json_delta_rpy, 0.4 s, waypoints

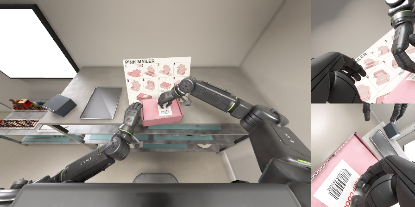R 501 -54 952, 14 2 -99, -8 100 0, 12, tips 13 27 104, 18 52 105, 3 52 105, -11 53 102, -24 54 92. L 422 79 1011, 75 -18 -64, -62 17 -77, 50, tips 13 -8 104, 17 -71 105, 4 -71 105, -10 -71 102, -23 -72 92. Base. Head 0 52. Camera 129 0 1452, 62 0 -79, 0 -100 0

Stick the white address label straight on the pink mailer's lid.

{"right": {"position": {"x": -9.6, "y": -0.6, "z": 4.1}, "rotation": {"roll": 0.0, "pitch": 0.0, "yaw": 0.1}, "thumb": {"thumb_x": -0.1, "thumb_y": -0.6, "thumb_z": 0.5}, "index": {"index_x": 0.0, "index_y": -0.1, "index_z": 0.0}, "middle": {"middle_x": 0.0, "middle_y": -0.4, "middle_z": 0.3}, "ring": {"ring_x": 0.0, "ring_y": -0.1, "ring_z": 0.0}, "little": {"little_x": 0.1, "little_y": 0.0, "little_z": 0.0}}, "left": {"position": {"x": -0.1, "y": 77.4, "z": 11.4}, "rotation": {"roll": 0.2, "pitch": -0.2, "yaw": 0.2}, "grip": 0.63, "thumb": {"thumb_x": 0.1, "thumb_y": 0.0, "thumb_z": 0.0}, "index": {"index_x": 0.0, "index_y": -0.3, "index_z": 0.0}, "middle": {"middle_x": 0.0, "middle_y": -0.5, "middle_z": -0.1}, "ring": {"ring_x": 0.0, "ring_y": -0.2, "ring_z": 0.0}, "little": {"little_x": 0.0, "little_y": 0.1, "little_z": 0.0}}, "base": {"forward": -0.1, "left": 0.2, "turn_left": 0.0}}
